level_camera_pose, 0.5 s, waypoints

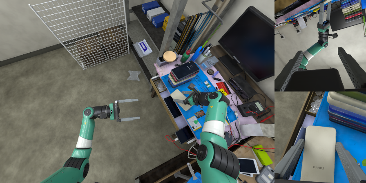R 274 643 216, -29 88 37, 78 0 63, 73. L -1 537 112, 100 -5 9, -10 -28 96, 80. Base. Camera 663, 0 93 36, 100 0 0
R568661304471588537578500563073 L500634278600495509490472596080 B500500500

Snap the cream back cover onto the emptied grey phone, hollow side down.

R568662304470588537578500563067 L499634278600495508490472596080
